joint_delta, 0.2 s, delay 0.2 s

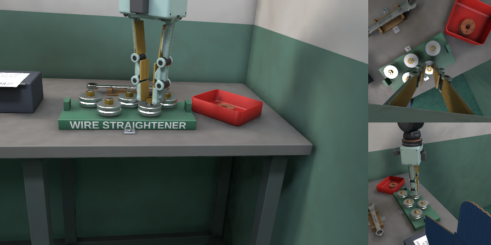R joints -27 55 81 0 44 154, 846 422 80, 0 0 -100, 80 -60 0, 27. Torso joints 153. Camera 789 -317 307, 17 91 -37, 99 -16 7

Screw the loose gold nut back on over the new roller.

R501499502502498106501
